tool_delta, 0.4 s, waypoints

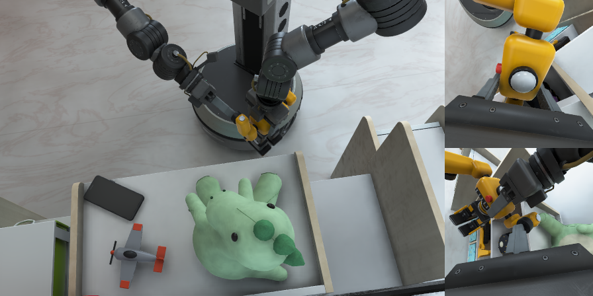R -49 931 497, 73 48 -49, 13 -80 -59, 0. L 33 992 499, -12 99 1, 67 9 -74, 70. Camera 1280, -7 92 39, 100 8 0

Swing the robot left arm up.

R502481466500500499501 L501498500498501503490
